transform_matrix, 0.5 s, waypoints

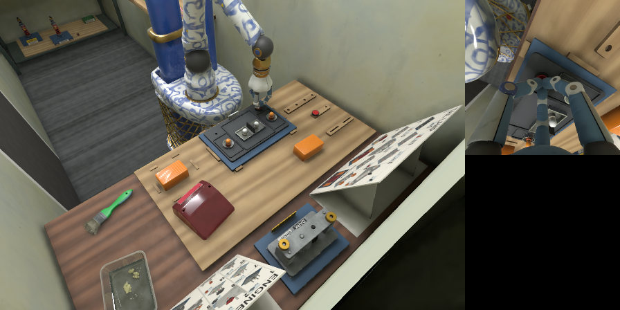R 353 90 825, 0 0 -100, 100 0 0, 0, tips 0 -8 144, 6 3 144, -6 3 144. Base. Camera 961 -518 1574, -49 37 -79, 63 78 -2
matrix: 0.004 1.000 -0.002 0.353 1.000 -0.004 0.003 0.090 0.003 -0.002 -1.000 0.825; gripper: 0.000; thumb: 0.000 -0.008 0.144; index: 0.006 0.003 0.144; middle: -0.006 0.003 0.144
base: 0.000 0.000 0.000

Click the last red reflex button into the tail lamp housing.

matrix: 0.170 0.985 0.000 0.406 0.985 -0.170 0.002 0.143 0.001 0.000 -1.000 0.851; gripper: 0.043; thumb: 0.000 -0.029 0.146; index: 0.025 0.014 0.146; middle: -0.025 0.015 0.147
